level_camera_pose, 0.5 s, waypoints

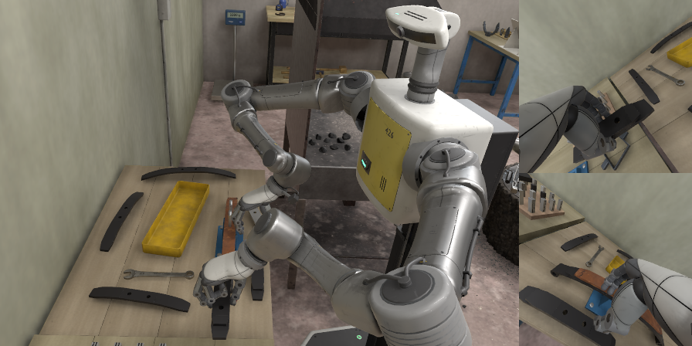R 19 806 1007, 0 100 0, -100 0 -1, 50, tips 13 18 134, 25 84 136, 7 84 136, -11 84 132. L -50 726 659, 0 100 0, 100 0 2, 31, tips 14 -25 134, 26 -72 135, 6 -72 135, -11 -46 60. Base. Camera 939, 3 52 86, 100 -5 0
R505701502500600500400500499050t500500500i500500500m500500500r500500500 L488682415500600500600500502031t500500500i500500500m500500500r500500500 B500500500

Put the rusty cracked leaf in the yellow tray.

R493687515500600500400500498050t500499500m500501500 L488681415500600500600500502016t504457482i497522492m500521491r500500501
